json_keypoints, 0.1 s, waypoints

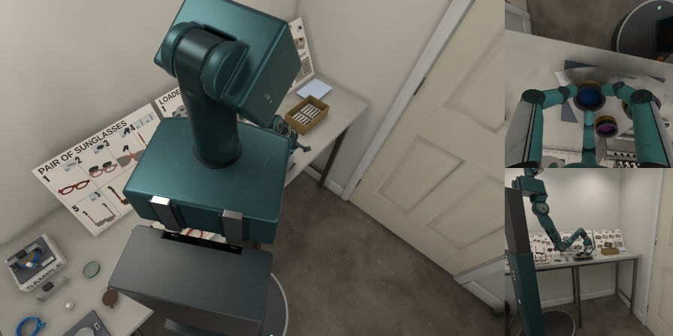R 498 -89 60, 0 0 -100, -62 78 0, 44, tips 0 -29 151, 27 15 151, -27 16 151. Base. Camera -200 -91 965, 56 10 -82, 20 -98 2
{"arm": {"points": [497.9, -89.4, 179.5, 518.3, -113.8, 59.5, 478.3, -63.8, 59.6], "thumb": [0.0, -29.1, 150.7], "index": [26.5, 15.3, 150.9], "middle": [-27.1, 15.6, 150.7]}, "base": [0.0, 0.0, 0.000]}

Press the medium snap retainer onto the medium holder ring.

{"arm": {"points": [497.8, -89.5, 183.9, 513.6, -108.5, 63.8, 482.2, -69.1, 64.0], "thumb": [0.0, 1.0, 134.9], "index": [-11.8, -7.3, 124.6], "middle": [11.3, -6.6, 126.0]}, "base": [1.2, 0.0, 0.001]}
